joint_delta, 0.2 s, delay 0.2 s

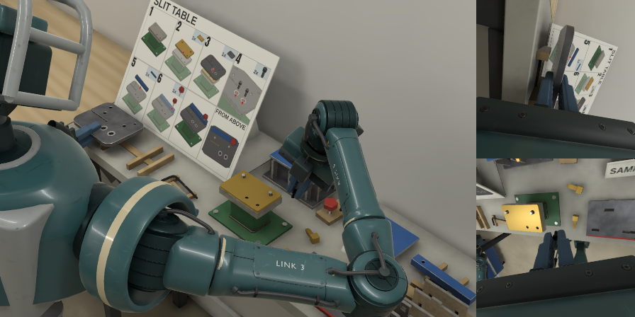R joints 60 59 -49 107 -90 91 -130, 457 -246 165, 9 33 -94, -11 -93 -34, 9. L joints 2 50 -32 96 -86 -25 44, 538 321 33, 99 -13 -2, 2 0 100, 10. Torso joints 424. Base. Camera -498 -694 1070, 67 40 -62, 52 -86 0

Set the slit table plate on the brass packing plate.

R498502501502500498500498 L499504504510483488517490 B500500500
